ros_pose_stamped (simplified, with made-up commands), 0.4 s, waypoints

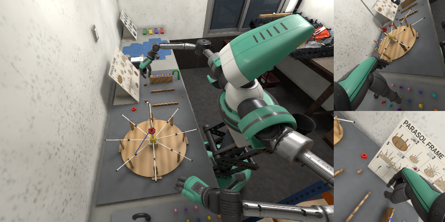R 516 -496 150, -9 7 -99, 98 17 -7, 4, tips 15 33 124, 16 60 125, 7 44 74, -10 40 66, -21 39 60. L 379 349 177, 0 1 -100, -57 82 0, 96, tips 15 12 123, 21 -106 124, 4 -106 125, -12 -107 122, -28 -104 102. Base. Camera 494 516 826, -8 -68 -73, -99 14 -2
right_pose: {position: {x: 0.5163, y: -0.4961, z: 0.1499}, orientation: {x: -0.646, y: -0.762, z: 0.000, w: 0.057}}
right_gripper: {position: 0.0037}
right_thumb: {thumb_x: 0.0151, thumb_y: 0.0333, thumb_z: 0.1243}
right_index: {index_x: 0.0159, index_y: 0.0603, index_z: 0.1251}
right_middle: {middle_x: 0.0065, middle_y: 0.0439, middle_z: 0.0744}
right_ring: {ring_x: -0.0096, ring_y: 0.0402, ring_z: 0.0661}
right_little: {little_x: -0.0214, little_y: 0.0394, little_z: 0.0598}
left_pose: {position: {x: 0.3787, y: 0.3491, z: 0.1767}, orientation: {x: -0.298, y: 0.954, z: 0.003, w: 0.001}}
left_gripper: {position: 0.0960}
left_thumb: {thumb_x: 0.0151, thumb_y: 0.0120, thumb_z: 0.1231}
left_index: {index_x: 0.0211, index_y: -0.1057, index_z: 0.1242}
left_middle: {middle_x: 0.0040, middle_y: -0.1062, middle_z: 0.1253}
left_ring: {ring_x: -0.0125, ring_y: -0.1069, ring_z: 0.1216}
left_little: {little_x: -0.0281, little_y: -0.1044, little_z: 0.1022}
base: {forward: 0.0000, left: 0.0000, turn_left: 0.000}

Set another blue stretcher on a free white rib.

right_pose: {position: {x: 0.4698, y: -0.6351, z: 0.0844}, orientation: {x: -0.708, y: -0.705, z: -0.018, w: -0.015}}
right_gripper: {position: 0.0047}
right_thumb: {thumb_x: 0.0151, thumb_y: 0.0329, thumb_z: 0.1245}
right_index: {index_x: 0.0158, index_y: 0.0610, index_z: 0.1256}
right_middle: {middle_x: 0.0065, middle_y: 0.0438, middle_z: 0.0748}
right_ring: {ring_x: -0.0104, ring_y: 0.0402, ring_z: 0.0656}
right_little: {little_x: -0.0209, little_y: 0.0396, little_z: 0.0599}
left_pose: {position: {x: 0.3788, y: 0.3492, z: 0.1766}, orientation: {x: -0.298, y: 0.954, z: 0.003, w: 0.001}}
